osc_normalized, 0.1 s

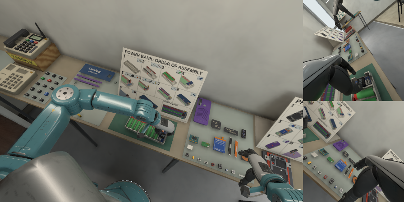R 400 -430 1006, 0 0 -100, 100 0 0, 96, tips 15 -12 123, 21 106 124, 4 106 125. L 461 -105 915, 0 0 -100, -25 97 0, 18, tips 15 -24 124, 16 -70 126, 6 -44 74. Base. Camera 202 -95 1620, 50 13 -86, 33 -94 5

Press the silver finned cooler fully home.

[0.000, 0.000, 0.000, 0.000, 0.000, 0.000, -1.00, 0.000, 0.000, 0.000, 0.000, 0.000, 0.000, 0.000, 0.000, 0.000, 0.000, 0.000, 0.000, 0.000, 0.000, 0.000, 0.62, 0.046, -0.016, 0.000, -0.003, -0.035, 0.000, 0.001, 0.004, 0.014, 0.000, 0.000, 0.000]
